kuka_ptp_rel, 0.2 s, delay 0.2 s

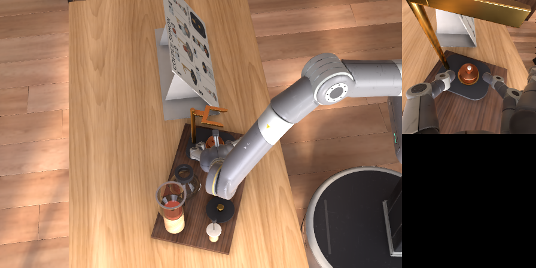R joints -16 64 11 77 145 -90 79, 678 31 74, 8 -78 -62, -99 -11 1, 62, tips 0 -44 176, 30 124 157, 0 42 178, -30 124 157. Torso joints 858. Camera 666 989 1648, 3 -54 -84, -100 -4 -1

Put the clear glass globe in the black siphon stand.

PTP_REL {A1 0.20, A2 -6.01, A3 3.58, A4 8.56, A5 -4.86, A6 3.21, A7 -0.55}
GRIP(72.4)
SET_torso({t1 1.2})
